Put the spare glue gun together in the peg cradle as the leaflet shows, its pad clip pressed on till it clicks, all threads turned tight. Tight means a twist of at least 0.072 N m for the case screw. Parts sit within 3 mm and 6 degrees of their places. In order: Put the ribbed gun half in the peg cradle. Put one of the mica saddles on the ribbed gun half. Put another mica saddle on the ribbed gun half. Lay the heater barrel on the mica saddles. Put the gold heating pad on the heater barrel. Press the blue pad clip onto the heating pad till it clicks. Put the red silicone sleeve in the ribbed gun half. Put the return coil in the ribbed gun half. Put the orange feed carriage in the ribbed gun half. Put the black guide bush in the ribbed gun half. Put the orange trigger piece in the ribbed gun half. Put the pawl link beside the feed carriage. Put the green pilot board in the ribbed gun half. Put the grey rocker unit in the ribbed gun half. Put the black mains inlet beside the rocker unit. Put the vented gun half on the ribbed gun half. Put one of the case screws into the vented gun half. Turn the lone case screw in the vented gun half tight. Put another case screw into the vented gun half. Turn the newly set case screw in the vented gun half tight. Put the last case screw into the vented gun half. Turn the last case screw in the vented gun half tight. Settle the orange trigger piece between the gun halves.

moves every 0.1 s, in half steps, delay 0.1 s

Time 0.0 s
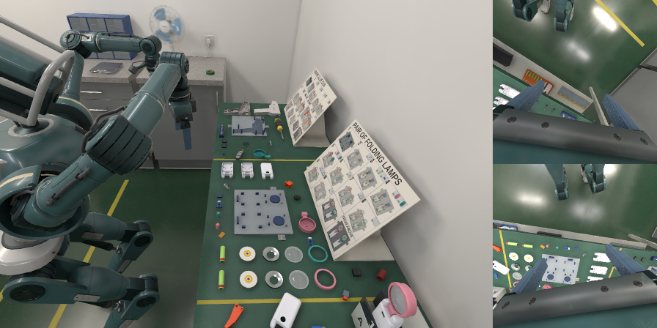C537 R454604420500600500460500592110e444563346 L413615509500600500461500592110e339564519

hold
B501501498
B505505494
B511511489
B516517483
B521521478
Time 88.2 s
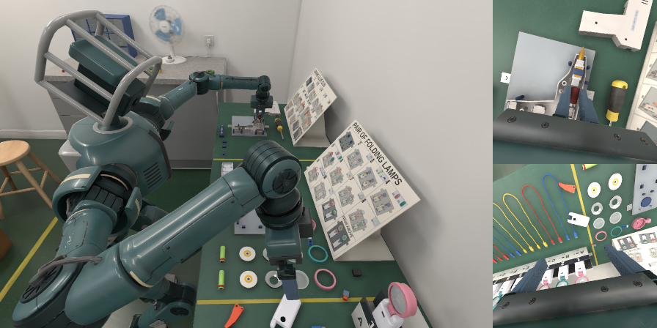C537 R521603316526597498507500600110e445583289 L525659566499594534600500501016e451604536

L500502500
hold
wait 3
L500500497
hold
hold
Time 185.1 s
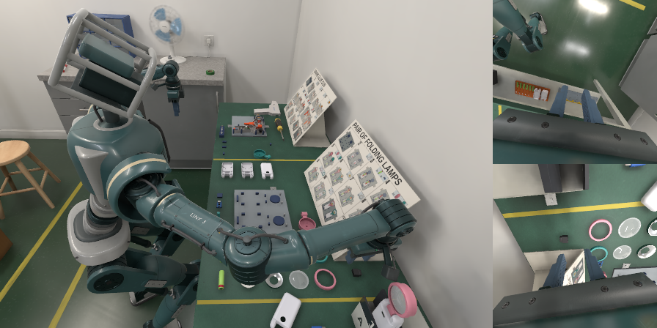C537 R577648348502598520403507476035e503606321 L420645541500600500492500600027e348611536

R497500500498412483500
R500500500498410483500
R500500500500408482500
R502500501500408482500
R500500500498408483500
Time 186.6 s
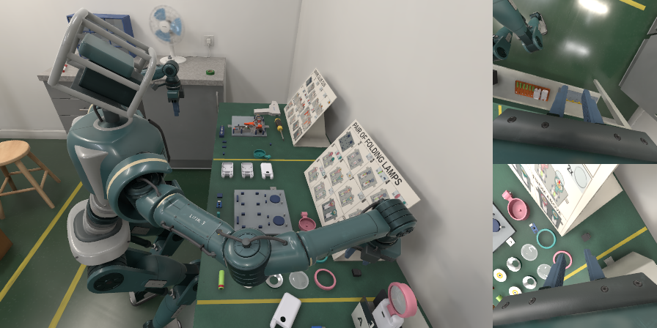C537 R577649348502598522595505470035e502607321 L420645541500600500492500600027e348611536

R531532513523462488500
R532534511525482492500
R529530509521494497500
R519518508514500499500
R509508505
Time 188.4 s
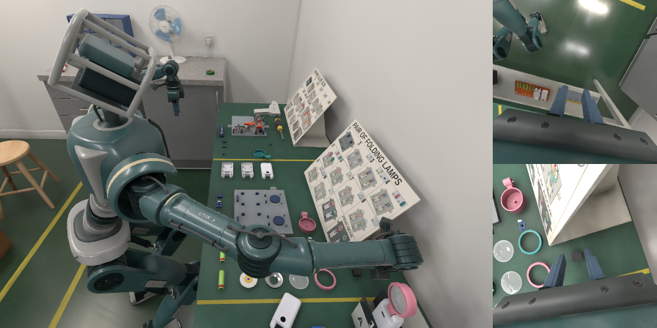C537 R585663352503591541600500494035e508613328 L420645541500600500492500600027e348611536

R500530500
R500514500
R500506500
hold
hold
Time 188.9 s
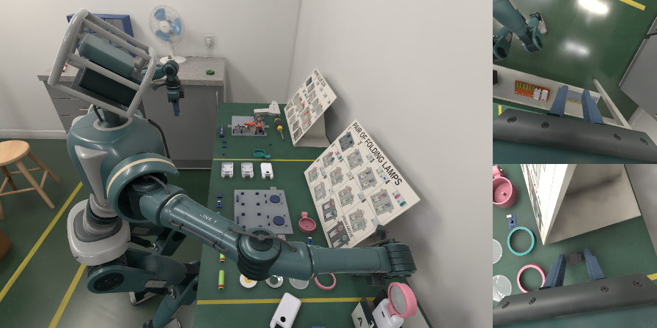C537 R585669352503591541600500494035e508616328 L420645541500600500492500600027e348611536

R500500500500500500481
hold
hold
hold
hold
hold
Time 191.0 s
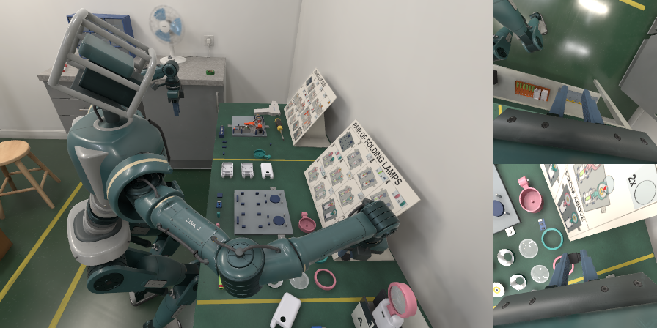C537 R571652355505597524599499485022e499609317 L420645541500600500492500600027e348611536

R433500600491554505500
R434500606492556504500
R434500609492556504500
R432500607493558502500e531480538
R434500606493560499500
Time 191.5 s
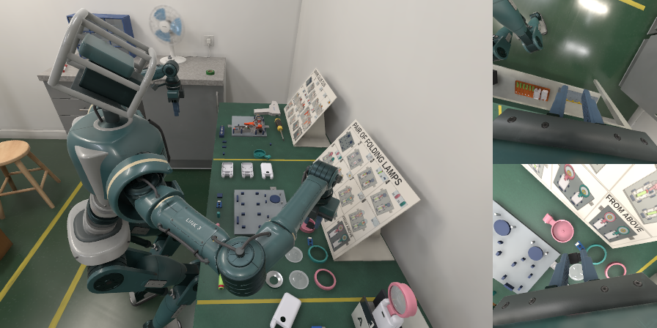C537 R553652383510599511579498439022e499609317 L420645541500600500492500600027e348611536

R434500606494560498500
R432500605495558496500
R435500604497558495500
R435500604495558493500
R434500606496558492500e537468616
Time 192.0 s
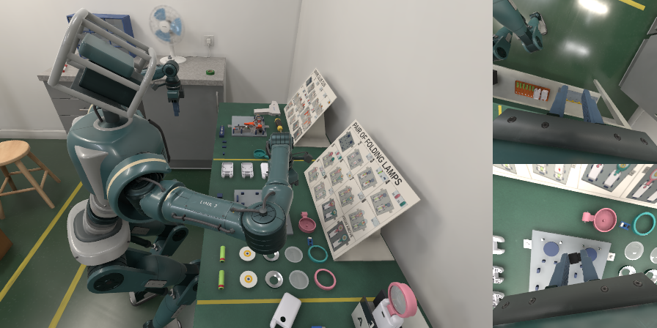C537 R535652411517599498535492407022e511603335 L420645541500600500492500600027e348611536

R435498604499558489500
R435498604499558489500
R434498606500558487500
R434498606500558484500
R434498606501556483500
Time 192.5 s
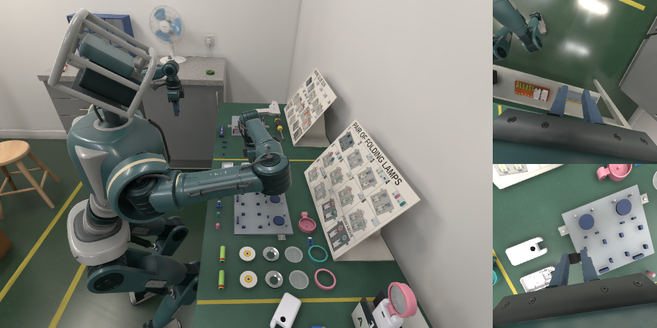C537 R516652440523596485482489402022e517596370 L420645541500600500492500600027e348611536

R435500604501554483500e462484637
R436500603502554481500e443472635
R440498595502550481500e431464619
R453498573504538485500e436470590
R472498547503524490500e457486555
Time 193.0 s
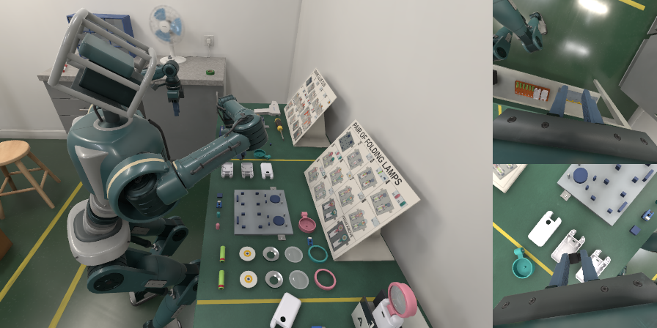C537 R499652467529592473437497423022e505590407 L420645541500600500492500600027e348611536

R487498523
R496500507501502498500
hold
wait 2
B500501499
B500503498
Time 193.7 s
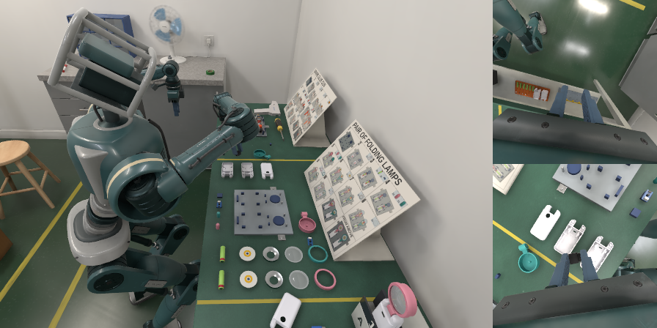C537 R496652471530591472431500428022e499588414 L420645541500600500492500600027e348611536

B500506497
B501508495
B501509494
B500511492
B500514491
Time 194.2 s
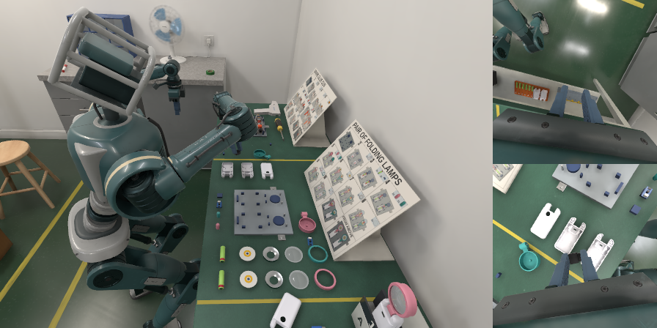C537 R496652473529591472430500429022e497588416 L421645544500600500494500600027e349611540

B501516490
B501517488
B501519486
B501521486
B501523485
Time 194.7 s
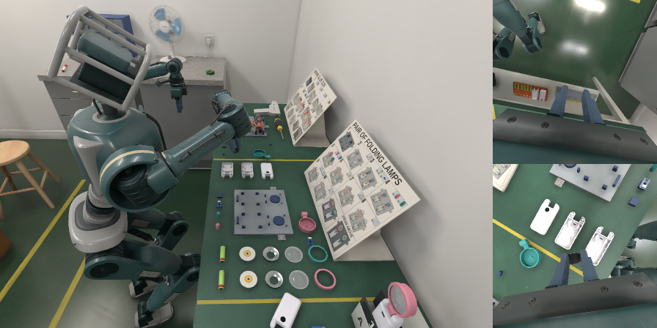C537 R494651477528591470427500432022e493588419 L422645551500600500498500600027e350611550

B501525483
B501527482
B501528481
B502530480
B502531479
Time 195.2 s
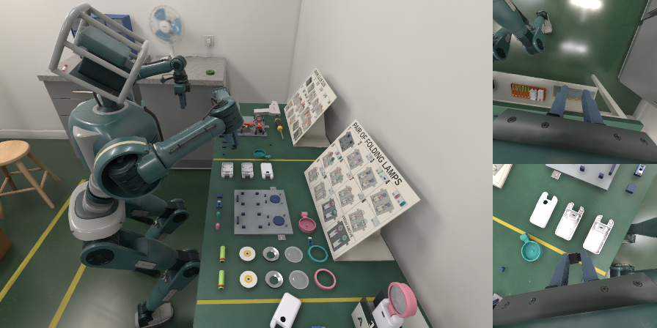C537 R491652483526591468422500437022e487588426 L425645562500600500505500600027e353611565

B502532478
B501533477
B502534477
B502535476
B502537475
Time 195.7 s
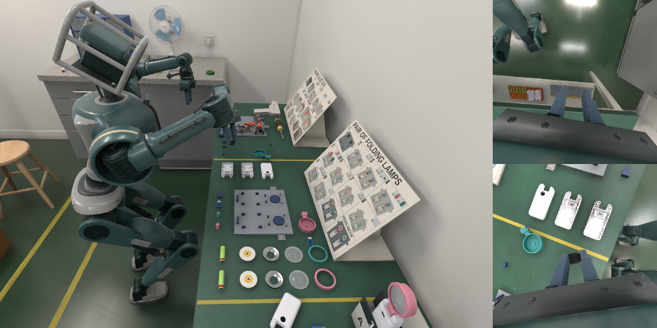C537 R489651491523591466417500444022e480588434 L430645576500600500514500599027e358611585

B502538474
B502538474
B502539474
B502540474
B502540473
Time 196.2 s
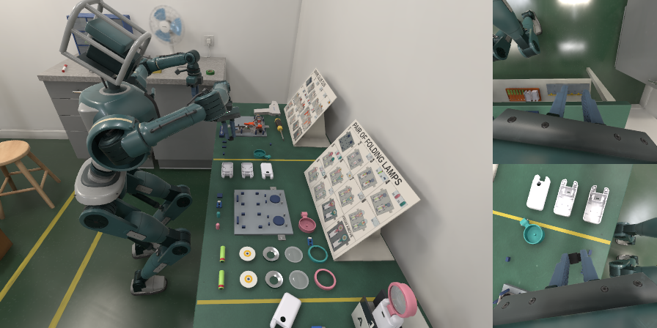C537 R488652501520591464412500452022e473588445 L437645591500600500523500597027e366611606

B503540472
B503541472
B502541472
B502541473
B502540473
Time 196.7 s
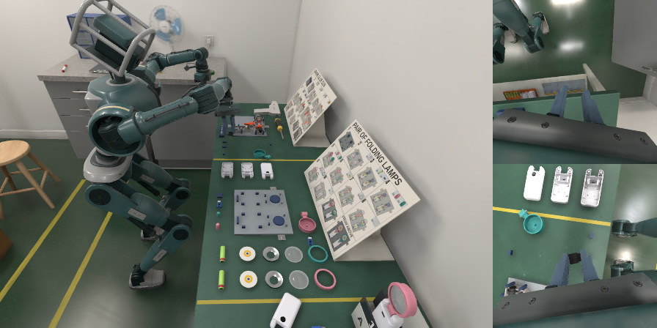C537 R487652512516591462408500462022e467588457 L446645606500600500533500594027e377611629

B502540473
B502539473
B502540473
B502539474
B503538474
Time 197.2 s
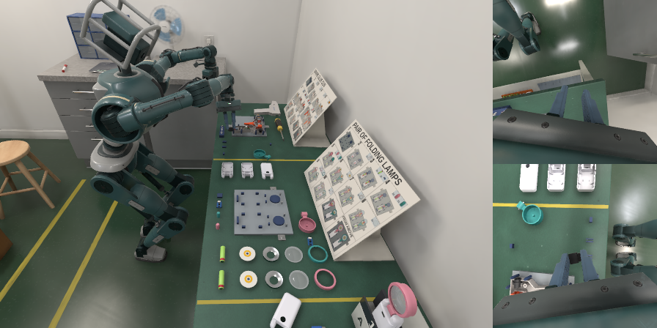C537 R487652522512591461404500471022e462588470 L456645620500600500543500590027e390611650

B503537475
B502536476
B501535476
B501534477
B502533478
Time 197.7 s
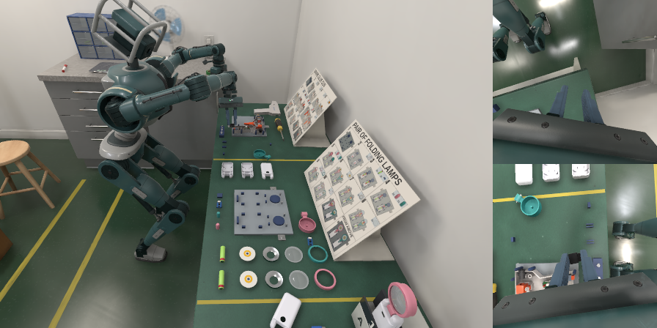C537 R488652531508591460402500481022e458588482 L467645632500600500551500586027e404611668

B502532478
B502530479
B501529480
B501527482
B501526483
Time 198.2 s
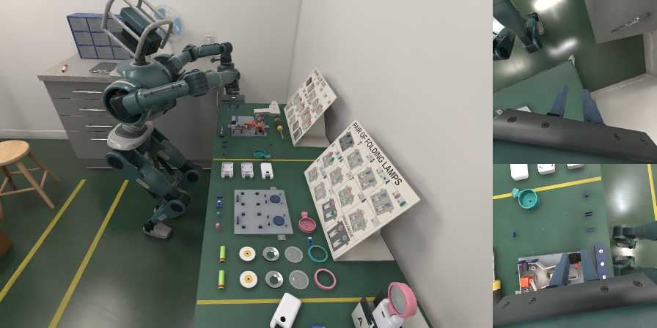C537 R490652539505591460401500488022e456588493 L476645641500600500558500582027e417611682

B501524484
B501522485
B501520486
B501518488
B501516489
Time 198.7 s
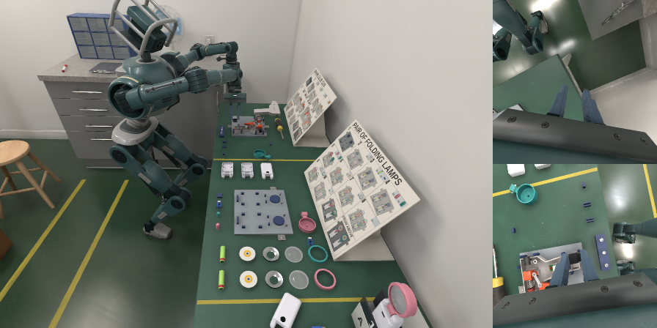C537 R492652544503591459400500494022e455588501 L484645647500600500562500578027e427611692

B501515490
B500513491
B500510493
B500508494
B501506496
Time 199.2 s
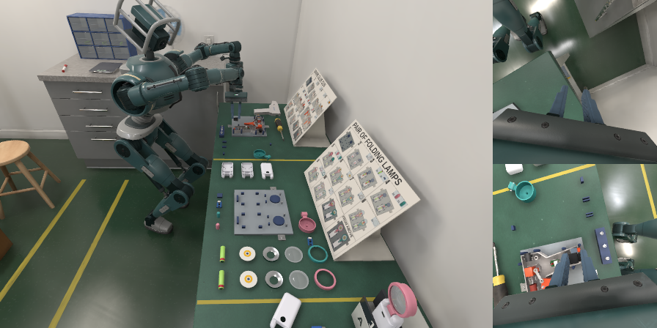C537 R493651547501591459400500497022e455588505 L488645651500600500565500576027e434611698

B500504497
hold
hold
hold
hold
hold
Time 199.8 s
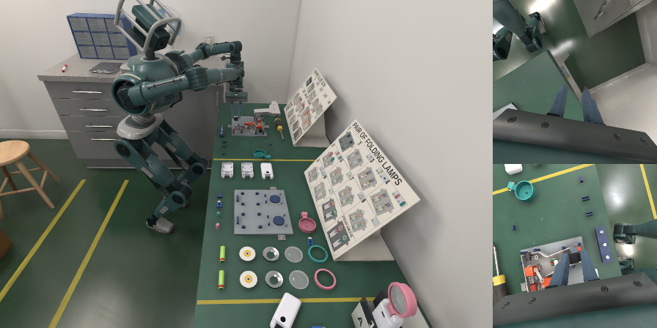C537 R493652548501591459400500498022e454588506 L489645651500600500565500576027e435611699

R500520503
R499542507500498500500
R501546506
R499536502
R500520500
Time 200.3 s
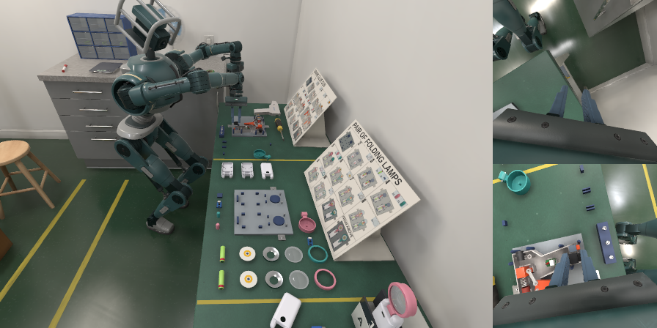C537 R493659549501591459400500497022e456592507 L489645651500600500565500576027e435611699

R500508500
hold
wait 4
R500502500
R500504500
R500510500
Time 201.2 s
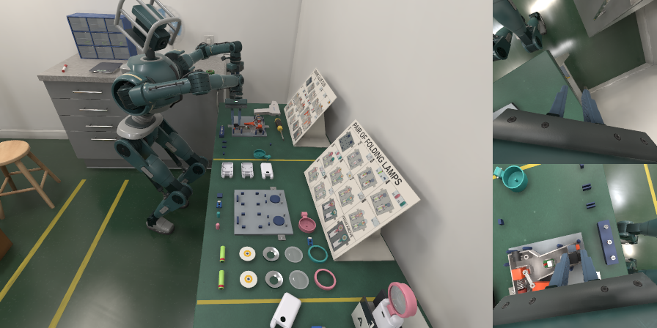C537 R493661549501591459400500497022e456593507 L489645651500600500565500576027e435611699

R500514500
R502514501
R502510501
R500506500
hold
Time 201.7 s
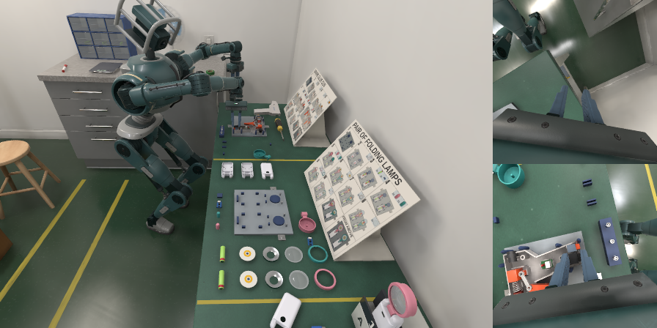C537 R493664549501591459400500497022e456595508 L489645651500600500565500576027e435611699

hold
hold
R500500500500500500510
R500500500500500500507
hold
hold
